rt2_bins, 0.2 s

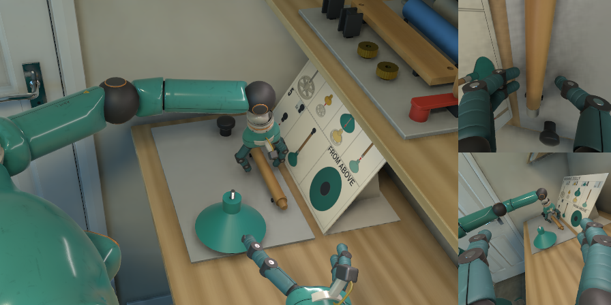R 358 -239 304, 49 87 -10, 81 -49 -32, 126, tips 0 -75 146, 12 74 147, -12 74 147. L 683 170 33, 24 11 -96, -90 39 -18, 52, tips 0 39 146, 12 -29 147, -12 -31 147. Base. Camera -92 -597 944, 51 59 -63, 77 -63 3

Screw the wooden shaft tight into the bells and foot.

0 128 128 128 128 128 128 0 128 128 128 128 128 128 128 128 128 128 128 126 128 128 128 195 128 121 128 128 134 128 128 135 128 128 128 128
